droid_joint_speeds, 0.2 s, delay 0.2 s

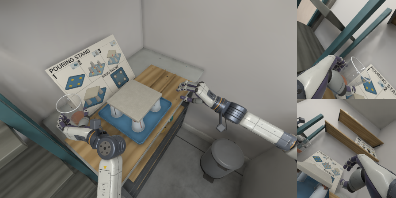R joints -10 57 8 120 19 0 40, 559 -324 1054, 85 32 -42, 39 15 91, 34, tips 15 22 124, 24 71 126, 6 72 125, -10 40 66, -21 39 59. L joints 42 0 -34 86 -45 -69 139, 749 87 1059, 96 -26 -13, -26 -96 -2, 65, tips 15 -6 125, 21 -86 125, 4 -84 125, -13 -81 121, -28 -82 109. Torso joints 665. Base. Camera 320 50 1515, 51 -40 -77, -63 -78 -1

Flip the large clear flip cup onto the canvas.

[0.01, 0.00, 0.00, 0.00, 0.00, 0.00, 0.00, 0.64, 0.000, 0.000, 0.000, 0.000, 0.000, 0.000, 0.000, 0.000, 0.000, 0.000, 0.000, 0.000, 0.000, 0.000, 0.000, 0.26, 0.02, -0.50, -0.17, 0.21, 0.05, -0.05, 0.48, 0.000, 0.000, 0.000, 0.000, 0.000, 0.000, 0.000, 0.000, 0.000, 0.000, 0.000, 0.000, 0.000, 0.000, 0.000, -0.001, 0.000, 0.000, 0.00]
